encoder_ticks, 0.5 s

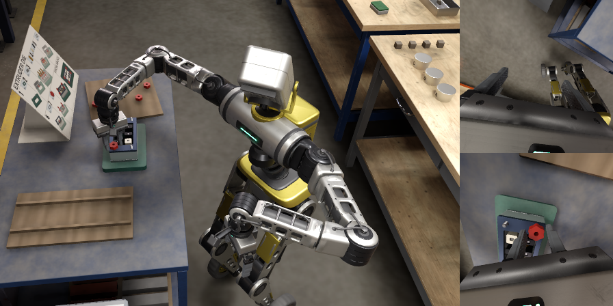R joints 46 84 -46 109 -93 92 122, 362 -421 101, -1 0 -100, 99 -15 -1, 39. L joints 105 63 -93 123 101 -95 41, 360 241 182, 1 1 -100, -32 -95 -1, 110. Torso joints 420. Base. Camera 909 744 1320, -49 -51 -71, -76 65 6
2571,3008,1527,3293,985,3093,3437,39,3238,2765,993,3443,3193,966,2517,110,420,0,0,2048

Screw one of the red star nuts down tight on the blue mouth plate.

2606,3012,1486,3298,983,3086,2657,39,3237,2765,992,3444,3192,967,2518,110,421,0,0,2048
